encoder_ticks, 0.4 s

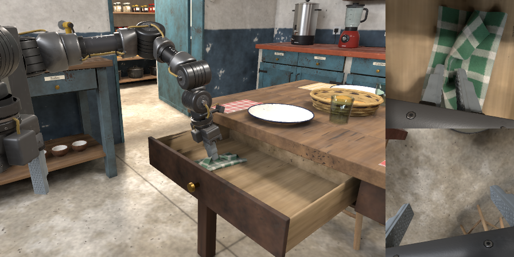R joints 139 29 -124 139 -54 23 -166, 368 -212 842, 0 0 -100, 0 100 0, 110. L joints 100 39 -120 91 -66 -10 -2, 605 379 660, 24 18 -95, 59 -81 0, 18. Torso joints 502. Camera 656 -510 1084, -12 93 -35, 99 13 0
3633,2378,633,3633,1436,2305,165,110,3181,2490,687,3081,1302,1930,2023,18,502

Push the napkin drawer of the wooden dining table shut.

3633,2378,632,3633,1435,2305,164,110,3200,2461,728,3034,1223,1990,2186,18,502
